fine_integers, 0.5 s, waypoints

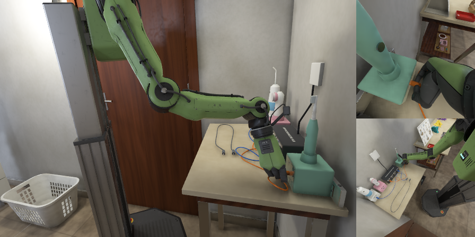R 487 -440 27, 50 7 -86, -51 -78 -36, 0, tips 14 36 105, 18 57 109, 7 44 63, -10 43 56. Base. Camera 76 -828 373, 22 94 -27, 96 -25 -9
48676,-44007,2744,-26708,9080,-6780,0,1444,3600,10531,1834,5702,10853,664,4450,6319,-1011,4347,5613,0,0,0

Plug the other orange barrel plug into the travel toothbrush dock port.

49692,-44537,3095,-26745,8971,-6861,0,1735,4952,9809,2126,4233,9983,665,4457,6319,-1009,4350,5605,9,0,4
